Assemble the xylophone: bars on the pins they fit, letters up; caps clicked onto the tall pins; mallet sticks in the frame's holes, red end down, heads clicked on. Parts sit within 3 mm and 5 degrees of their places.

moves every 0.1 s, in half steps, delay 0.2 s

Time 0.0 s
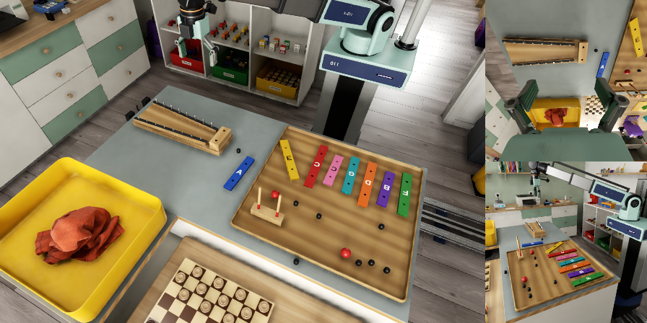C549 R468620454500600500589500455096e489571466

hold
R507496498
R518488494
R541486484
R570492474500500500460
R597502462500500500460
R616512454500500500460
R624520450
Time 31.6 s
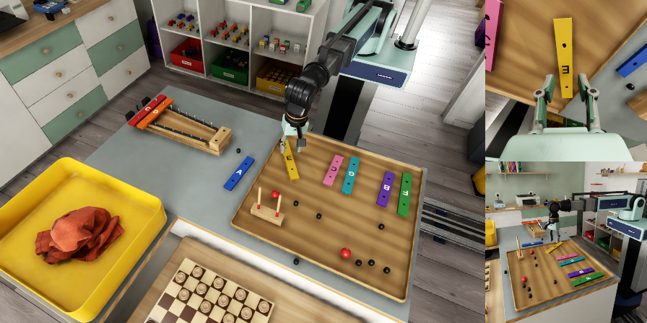C549 R543685421500600500401500489042e557626442

R502548501
R500536500
R500520500
R500510500
hold
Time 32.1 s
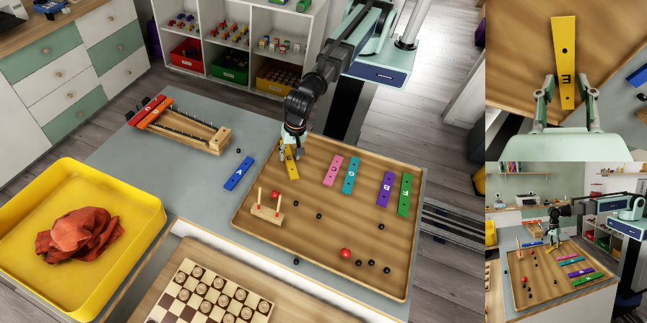C549 R543692421500600500401500489042e557633441

hold
R500500500500498500460
R500500500500498500460
R500500500500500500460
R500500500500500500464
hold
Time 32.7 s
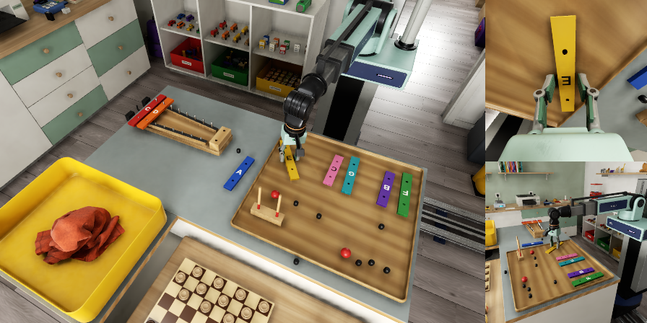C549 R543693421500600500401500488029e557634441

hold
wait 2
R500484500
R496468502
R477446510500504500500
R451432520500508500500
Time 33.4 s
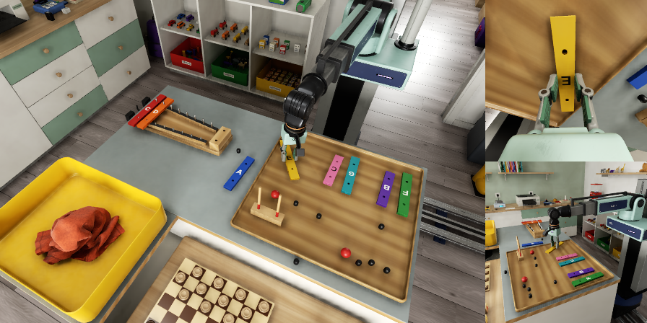C549 R543691421500600500401500488029e557632441

R418432532500514500500
R392442542500516500500
R376456550500520500500
R369468552500520500500
R367474555500520500500
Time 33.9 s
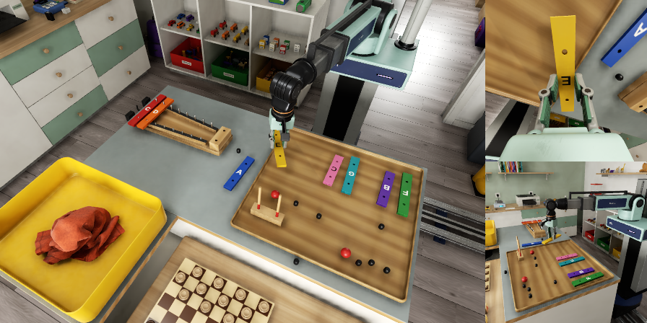C549 R525678428500600500400500498029e543622446

R367480555500520500500
R364484555502520501500
R364486555502520501500
R361488556502520501500
R363490557500520500500
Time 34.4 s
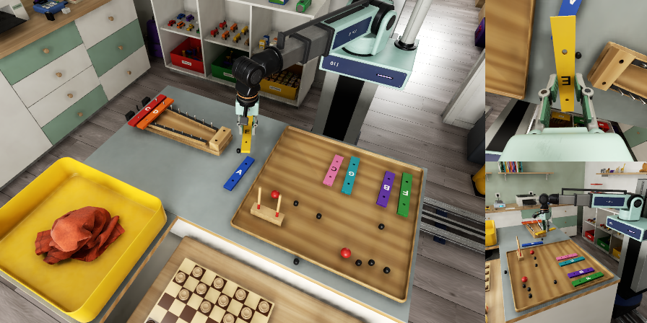C549 R498674439500600500401500512029e519619455

R363492557500522500500
R364492555502522501500
R364494555502522501500
R364494555502520501500
R364496555500520500500
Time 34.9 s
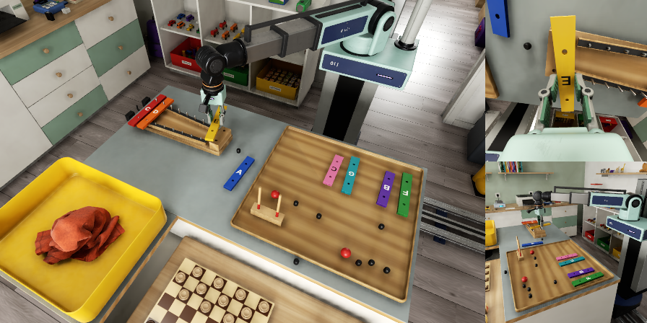C549 R473673450501600500403501525029e494617463

R364498555500520500500
R364500555499520502500
R364502555500520503500
R368506554502520501500
R376510550502518501500
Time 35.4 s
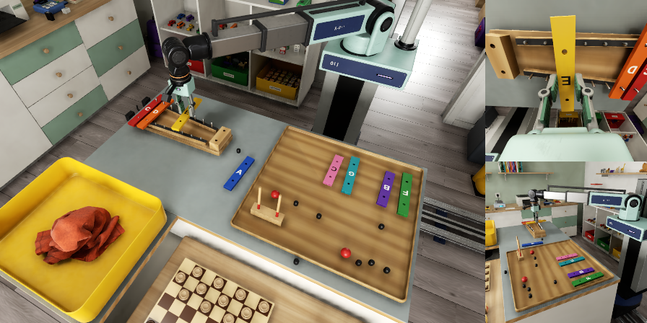C549 R446673461500600500408501539029e468617472

R398516542500514500500
R425520533500510500500
R457518519
R478514508
R492508504
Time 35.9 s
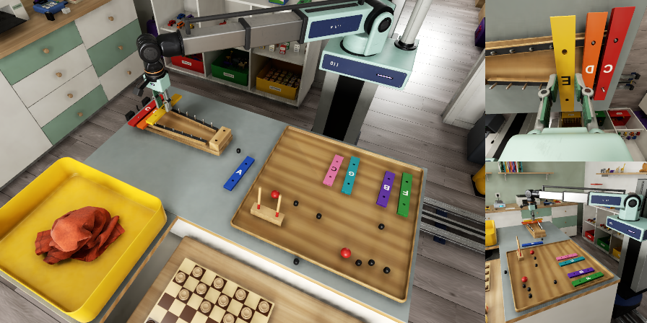C549 R427676469501600500412501547029e450619478

hold
hold
hold
R498506499
R498512499
R498518499500498500500
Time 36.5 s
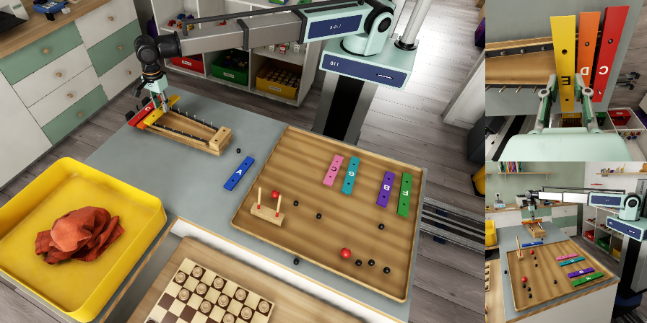C549 R426677470500600500412500548029e449620478

R500522500
R500524500
R500528500
R500524500
R500520500
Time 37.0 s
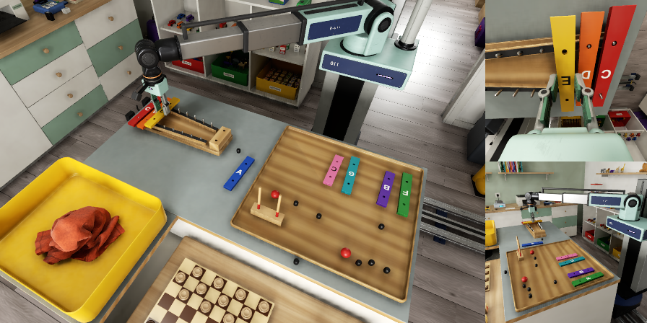C549 R426682470501600500412500547029e449624478

hold
R500506500
hold
hold
R500500500500500500510
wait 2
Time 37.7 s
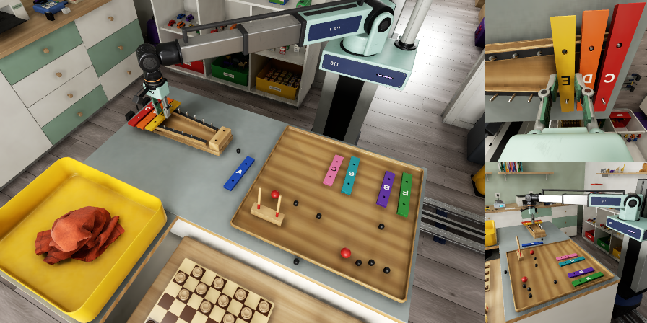C549 R426684470500600500412500547029e449626478

hold
hold
hold
R500486500
R505470497
R530462488500490500500
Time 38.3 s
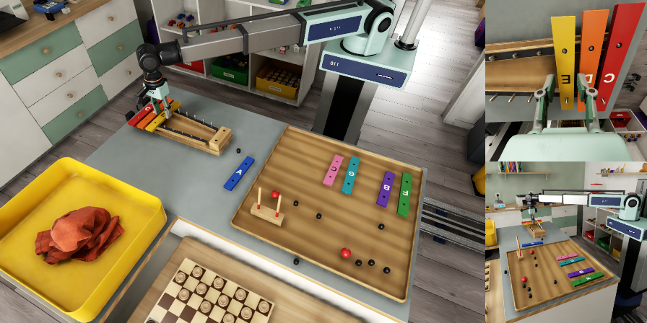C549 R426683470500600500412500547039e449626478

R560462476500480500500
R587472464500466500500
R604478460500458500503
R610486455500452500500
R613490454500450500500
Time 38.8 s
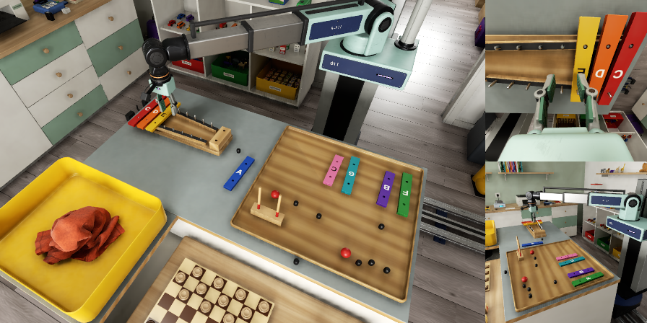C549 R439676464500600500405500530042e460620474

R613492454500450500500
R613494454500450500500
R613494454500450500500
R613496454500448500500
R613496454498448499500
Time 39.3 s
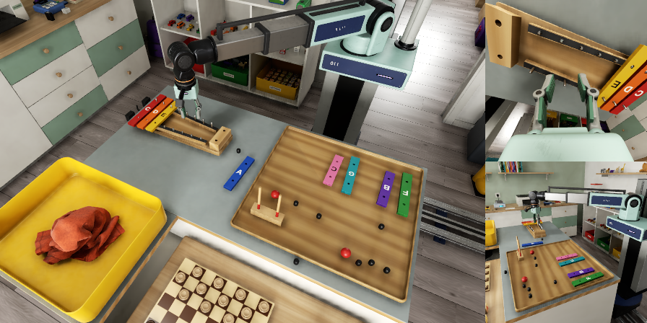C549 R460675455500600500400500499042e482619467

R614498453498448499500
R613498454498450499500
R614498453500450500500
R614498453500450500500
R614498456500450500500
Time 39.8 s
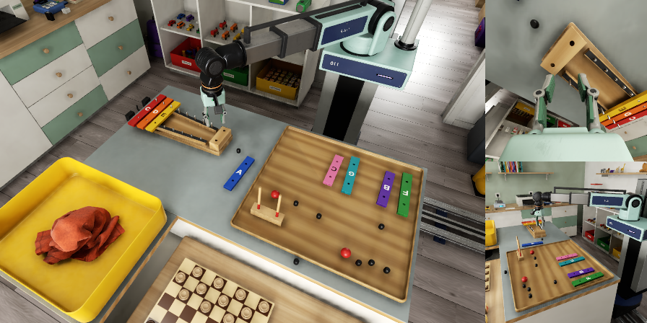C549 R482674446500600500407500464042e503618460

R614498456501448498500
R613498454500448497500
R614500453500448497500
R613500454498450499500
R614500456500450500500
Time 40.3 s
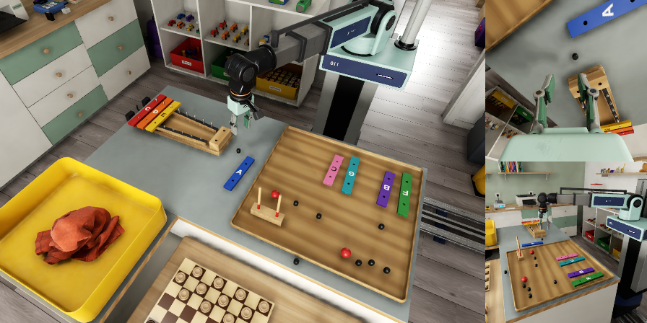C549 R505674436500600500425500433042e524618453

R613500454500450500500
R613500454500450500500
R613500454498450499500
R613500454498448499500
R614500453498448499500
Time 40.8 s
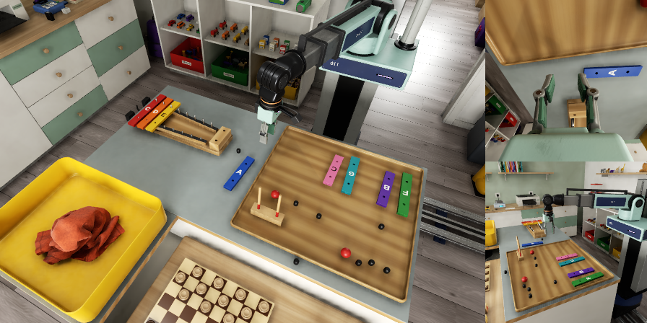C549 R528674427499600500453500412042e544618446

R614500453501448498500
R614502453501450498500
R613502454501450498500
R613502454498450499500
R614502456498450499500
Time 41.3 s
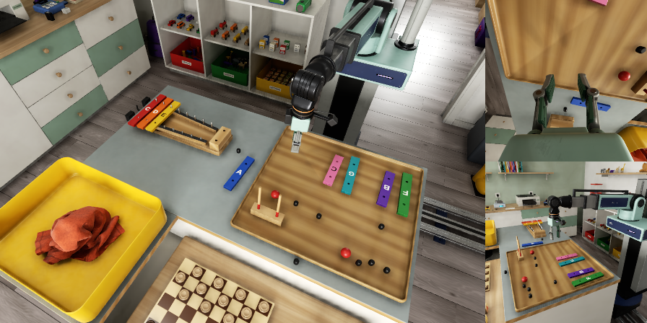C549 R553674416500600501490501400042e563618438

R614502456498450499500
R613502454500448500500
R613502454500448500500
R614502453500448500500
R614504453500450497500
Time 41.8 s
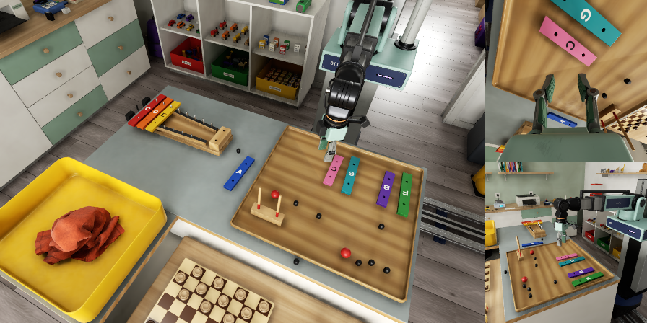C549 R573675408499600500522500403042e582619431

R614504453500450497500
R613504454500450497500
R613506454500450500500
R613506454500450500500
R614508453500448500500
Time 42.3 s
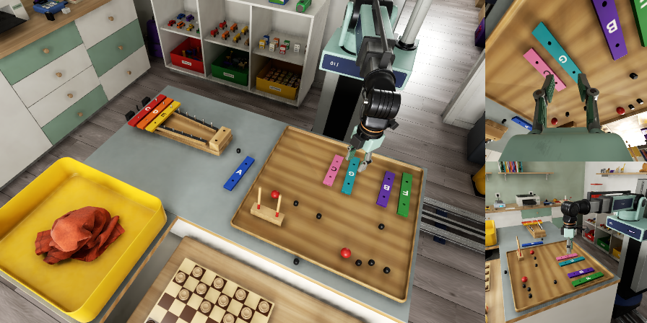C549 R596675398500600500555500416042e601619422

R613508454498448499500
R613510454500448497500
R612512456500450497500
R605516458501454498500
R594520462500460500500
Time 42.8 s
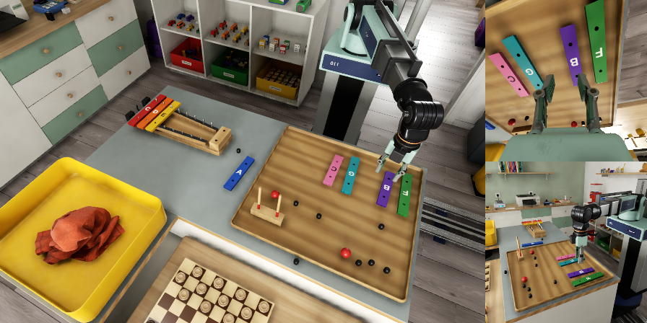C549 R618677389500600500581500441042e619621413

R571522472500472500500
R549520480
R526514490
hold
hold
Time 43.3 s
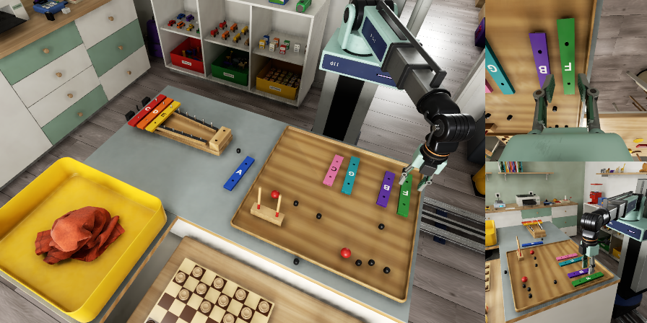C549 R632681383500600500590501457042e631624408

hold
R499518502
R498536503500498500500
R498552506
R499556504
R500548503
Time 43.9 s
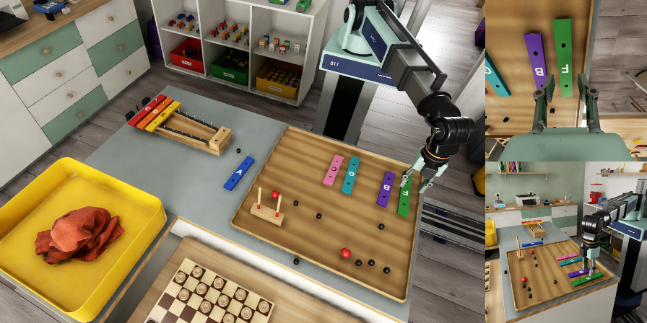C549 R632686383500600500591500457042e631628408

R499536502
R500520500
hold
hold
hold
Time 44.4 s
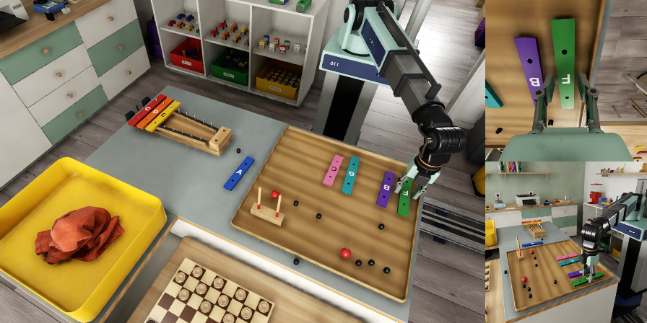C549 R632693383500600500591500458042e631634408

R500500500500500500460
R500500500500500500460
R500500500500500500460
R500500500500500500470
hold
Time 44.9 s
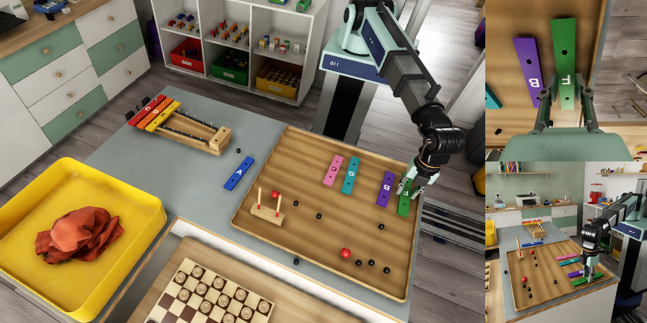C549 R632693383500600500591500458029e631634408

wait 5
R500484500
R496468502500502500500
R477452510500510500500
R454444520500520500500
R429448528500532500500
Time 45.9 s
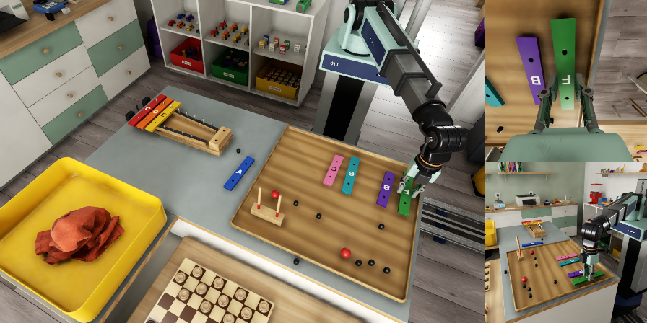C549 R632689384500600500590500457029e631631409

R413456536500540500500
R402466540500546500500
R395474542500550500500
R394478543500550500500
R392482542500552500500
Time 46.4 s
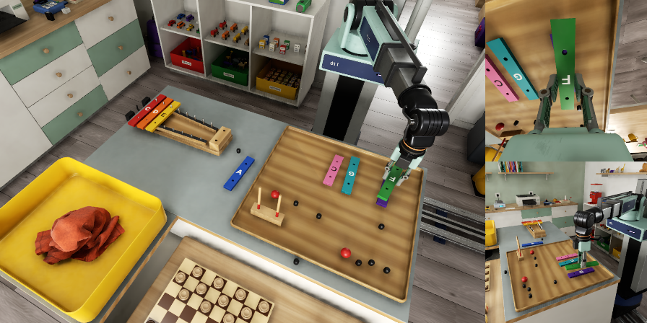C549 R615680391500600500575500434029e616623416

R394484543500550500500
R394486543502550501500
R393488545502550501500
R391490544500550503500
R391490544500550503500
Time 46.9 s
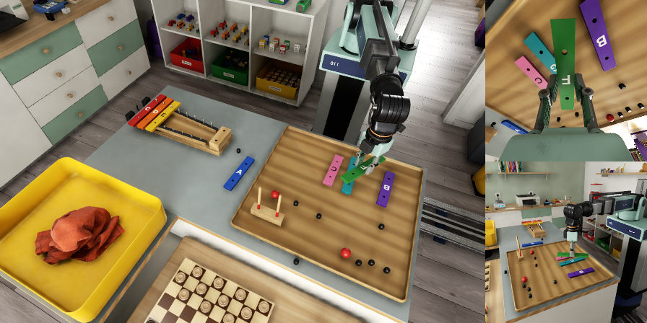C549 R591677400501600500545500411029e598621424

R392490542499550502500
R392492542500550500500
R392492542500552500500
R393494545502552501500
R393494545502550501500
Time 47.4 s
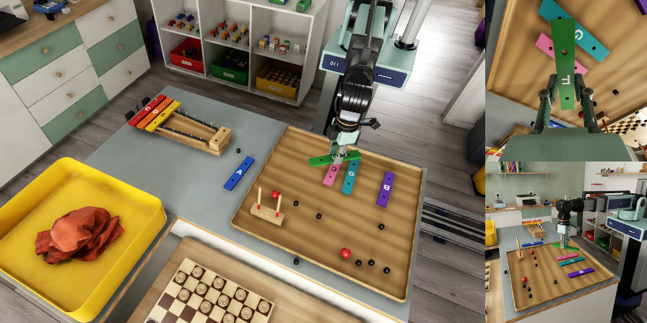C549 R572675408501600500515500401029e581619432

R393494545502550501500
R392494542500550500500
R392494542500550500500
R392494542502550501500
R393496545502550501500
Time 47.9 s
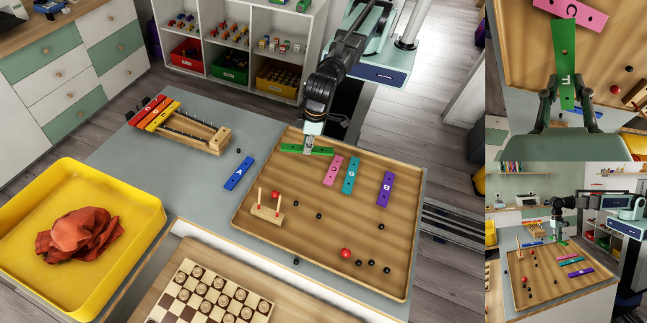C549 R548674418501600500476500403029e563618439

R393496545502550501500
R393496545499550502500
R391496544499550502500
R391496544500550503500
R391498544502550501500
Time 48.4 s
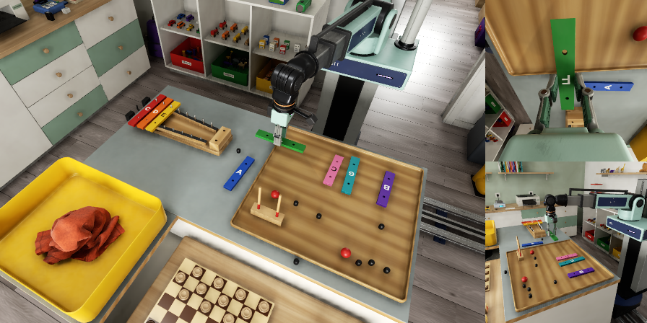C549 R529673426501600500447500415029e544617446

R392498542502550501500
R394498543500550500500
R393498545500552500500
R393498545500552500500
R391498544502550501500
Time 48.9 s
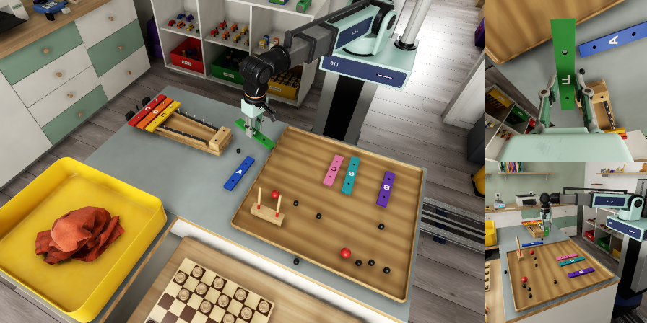C549 R505673436501600500419500442029e525617452

R392498542502550501500
R392498542502550501500
R391498544500550500500
R391500544500550500500
R393500545500550500500
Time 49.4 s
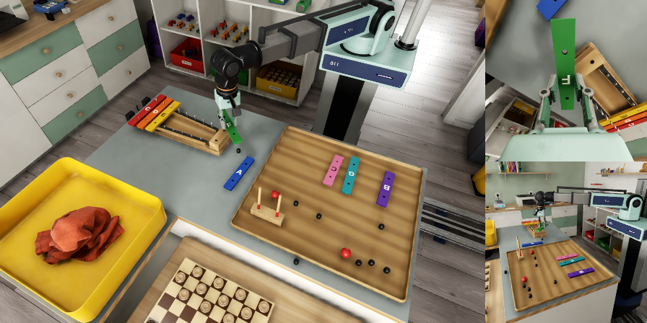C549 R486672444500600500405500470029e506617459

R393500545502550501500
R393500545502550501500
R391502544500550503500
R392502542499550502500
R392504542500550500500
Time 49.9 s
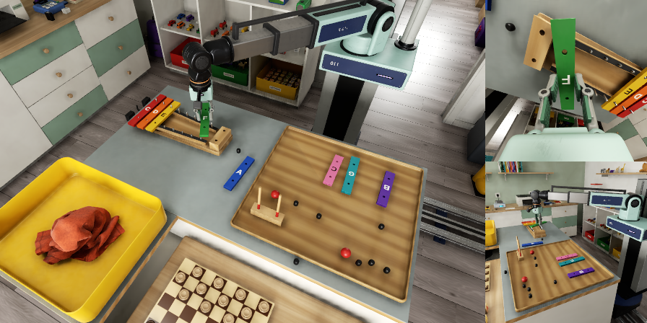C549 R464672453501600500400501505029e486617465

R392504542500550500500
R395508542502550501500
R402510540502546501500
R420514533502536501500
R436516526500524500500
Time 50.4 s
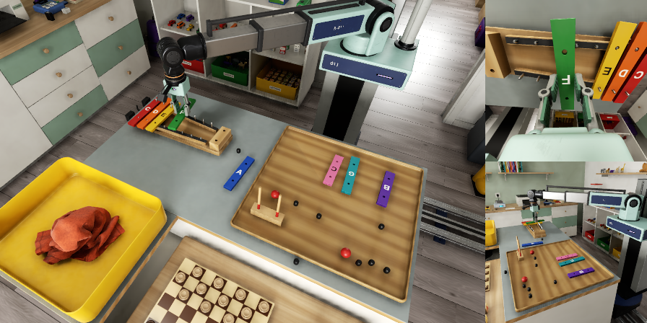C549 R443674462500600500408500538029e466618472

R459516516
R477512510
hold
hold
hold
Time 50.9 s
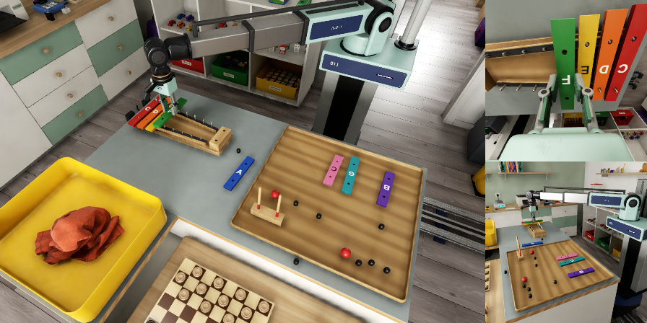C549 R435676465500600500412500548029e457620475

R500506500
R500512500
R500518500
R500522500
R500526500
R500528500
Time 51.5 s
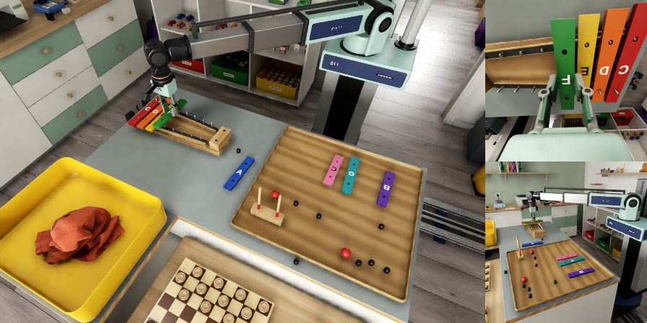C549 R434679466500600500412500548029e457622475

R500524500
R500520500
hold
hold
hold
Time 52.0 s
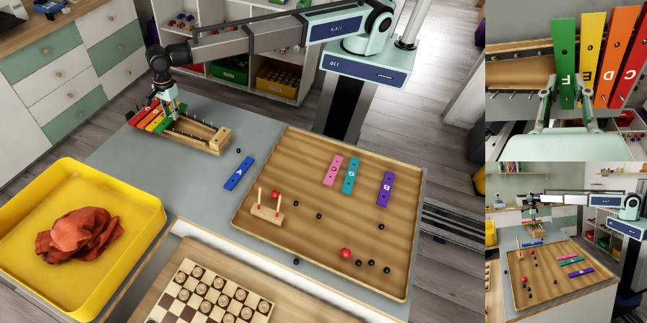C549 R435683465500600500412500548029e457626475

hold
R500500500500500500510
hold
hold
hold
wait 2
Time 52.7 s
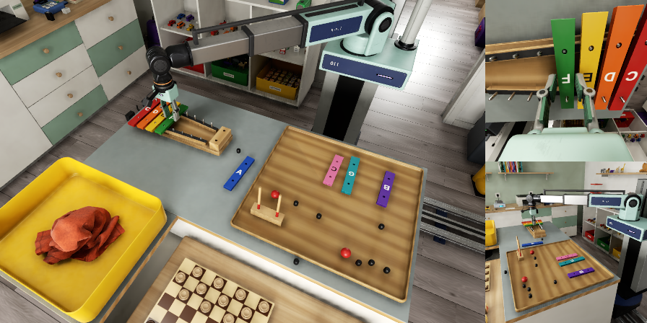C549 R435684466500600500412500547039e457626475

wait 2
R500484500
R504470498500498500500
R525460491500490500500
R548464482500480500500
R570472474500468500500
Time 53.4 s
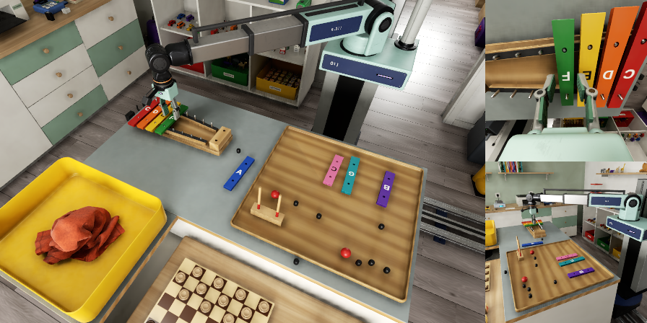C549 R435680465500600500411500546039e458623475

R580478469500458500503
R585486468500452500500
R587490467500450500500
R586492469500448500500
R587494467500448500500
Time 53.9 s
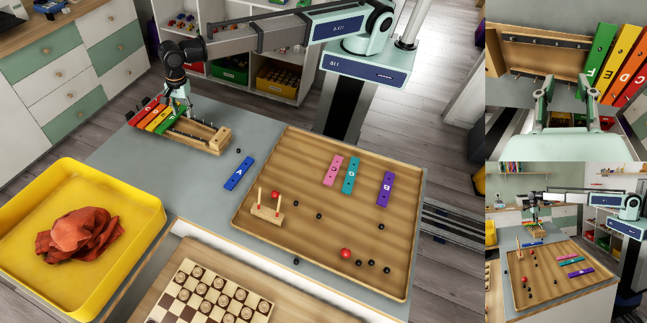C549 R451676459500600500402500521042e473619470

R587496467500448500500
R587496467500450500500
R587496467500450500500
R586496466500450500500
R586498466498448499500
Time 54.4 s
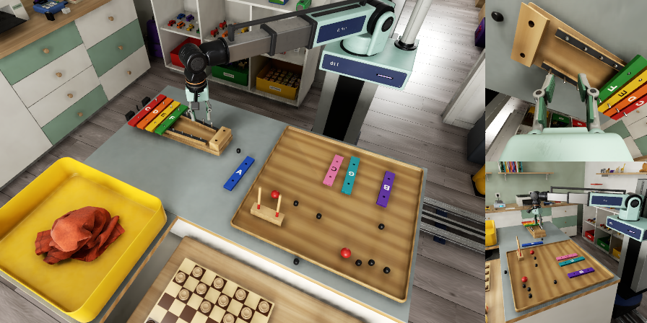C549 R470674452500600500402500481042e490618465

R586498466498448499500
R586498469498448499500
R587498467500450500500
R587498467500450500500
R587498467500450500500
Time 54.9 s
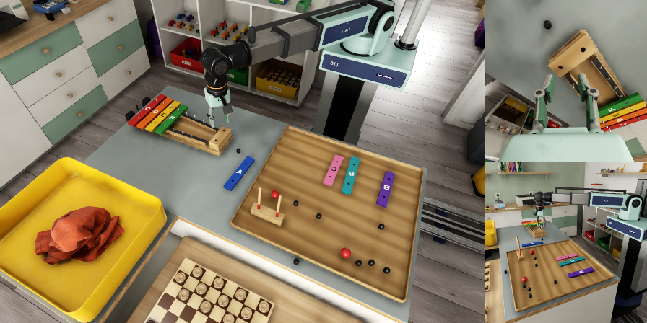C549 R485674446500600500413500451042e506618460

R587500467501450498500
R587500467501448498500
R587500467500448500500
R587500467500448500500
R587500467498450499500
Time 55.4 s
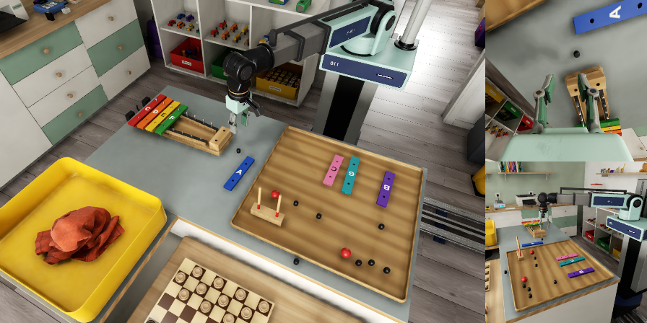C549 R503674439500600500435500424042e522618455

R587500467498450499500
R587500467498450499500
R587500467500448500500
R586500466500448500500
R586502466501450498500
